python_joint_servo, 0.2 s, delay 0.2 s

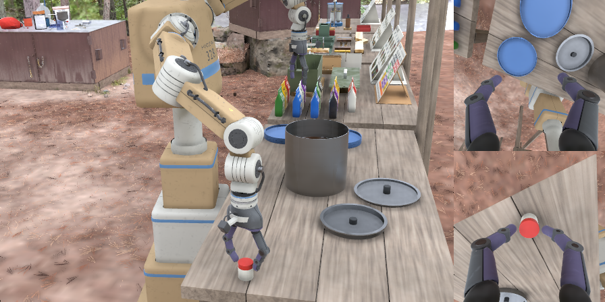R joints 46 80 -76 63 -59 7 -72, 234 -659 46, 0 0 -100, -82 57 0, 44, tips 0 -31 146, 0 30 147. L joints 120 35 -121 106 -70 19 -92, 390 278 254, 0 0 -100, 35 -94 0, 99, tips 0 58 146, 0 -57 147. Torso joints 586. Base. Camera 302 -1697 722, -9 93 -36, 100 9 -3
right.servo_j([0.801, 1.398, -1.335, 1.093, -1.035, 0.129, -1.255])
right.gripper.move(0.044)
right.move_thumb(0.000, -0.031, 0.146)
right.move_index(0.000, 0.030, 0.147)
left.servo_j([2.088, 0.603, -2.119, 1.845, -1.225, 0.337, -1.605])
left.gripper.move(0.099)
left.move_thumb(0.000, 0.058, 0.146)
left.move_index(0.000, -0.057, 0.147)
torso.move(0.586)
base.move(0.000, 0.000, 0.000)

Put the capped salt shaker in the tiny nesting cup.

right.servo_j([0.788, 1.389, -1.339, 1.083, -1.016, 0.132, -1.254])
right.gripper.move(0.031)
right.move_thumb(0.000, -0.024, 0.146)
right.move_index(0.000, 0.023, 0.146)
left.move_index(0.000, -0.058, 0.147)
